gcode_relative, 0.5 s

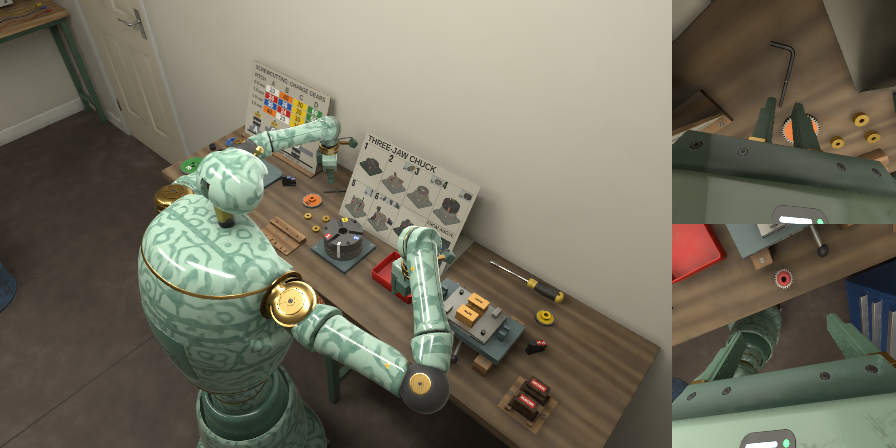R 323 -373 213, -1 0 -100, -15 -99 0, 104. L 649 232 68, 0 -1 -100, -71 -71 1, 22. Base. Camera -298 -771 1212, 49 51 -71, 70 -72 -3

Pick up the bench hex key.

T2 G91 G1 X0.5 Y0.6 Z-1.8 A0.1 B-0.3 C0.3 S21.7
